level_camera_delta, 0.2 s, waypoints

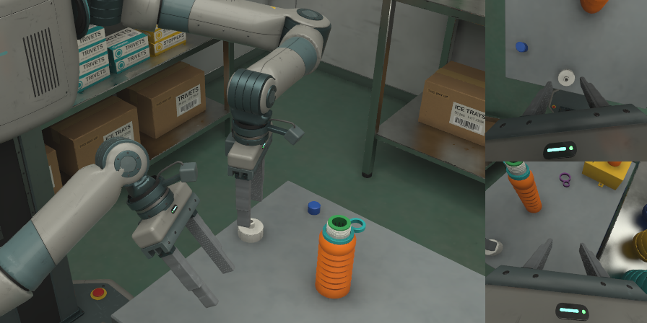R -44 810 792, 55 82 -18, -32 0 -95, 70. L 13 839 1021, 0 100 1, -31 1 -95, 71. Camera 908, 0 58 81, 100 0 0

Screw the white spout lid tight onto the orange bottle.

R500500500 L501528499500500500495
